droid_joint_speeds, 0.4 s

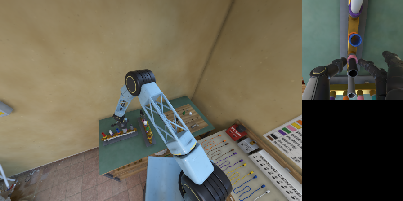R joints -37 60 16 99 -39 24 59, 506 509 129, 4 2 -100, 93 37 4, 31, tips 0 -28 176, 30 95 176, 0 26 178, -30 95 176. Torso joints 732. Base. Head 3 47. Camera 20 209 1103, 68 4 -73, 5 -100 0

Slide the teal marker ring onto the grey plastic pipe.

[0.20, -0.36, 0.15, 0.18, 0.14, 0.21, -0.18, 0.69, 0.000, -0.013, 0.000, 0.000, 0.059, -0.035, 0.000, 0.015, 0.000, 0.000, 0.060, -0.037, 0.000, 0.000, 0.000, 0.000, 0.00, 0.00]
